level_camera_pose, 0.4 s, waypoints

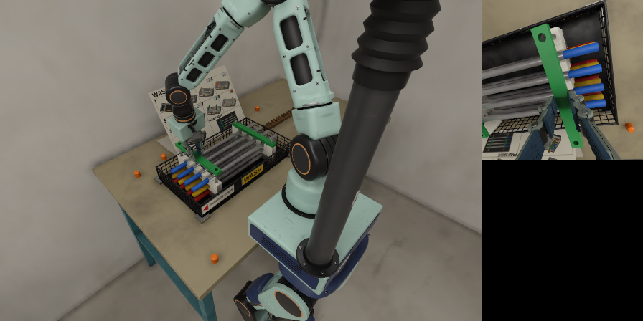R -167 589 725, 3 97 22, -69 18 -70, 24. Base. Camera 752, -1 65 76, 100 1 0
R458647431503597522431518430024 B500500500

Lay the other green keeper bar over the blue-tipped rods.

R458649431502598522430517431000
